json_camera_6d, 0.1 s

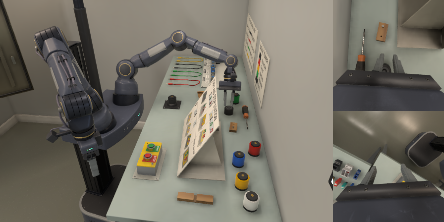R -241 175 822, 4 85 52, -46 -45 77, 67. L 329 -37 1342, -5 99 9, -98 -7 17, 24. Base. Camera 769, -4 -85 -52
{"right": {"position": [-0.241, 0.175, 0.822], "rotation": [-0.885, 0.274, -0.377, -0.464, -0.446, 0.765], "gripper": 0.067}, "left": {"position": [0.329, -0.037, 1.342], "rotation": [-0.178, 0.079, -0.981, -0.983, -0.065, 0.173], "gripper": 0.024}, "base": [0.000, 0.000, 0.000]}

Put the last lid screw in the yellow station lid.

{"right": {"position": [-0.241, 0.175, 0.822], "rotation": [-0.885, 0.274, -0.377, -0.464, -0.447, 0.765], "gripper": 0.067}, "left": {"position": [0.340, -0.004, 1.303], "rotation": [-0.164, 0.080, -0.983, -0.986, -0.051, 0.160], "gripper": 0.024}, "base": [0.000, 0.000, 0.000]}
